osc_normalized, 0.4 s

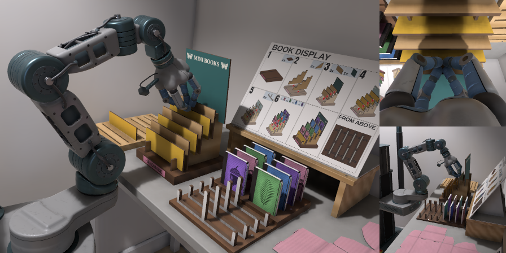R 499 115 198, 57 8 -82, 48 78 40, 8, tips 0 -13 157, 14 0 157, 0 13 157, -14 0 156. Base. Camera 2 -690 492, 50 79 -36, 86 -51 8

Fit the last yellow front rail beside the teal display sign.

[0.004, 0.001, -0.039, 0.000, 0.000, 0.000, 0.89, 0.000, -0.007, 0.006, 0.002, 0.000, 0.011, 0.000, 0.009, 0.009, -0.002, 0.000, 0.011, 0.000, 0.000, 0.000]
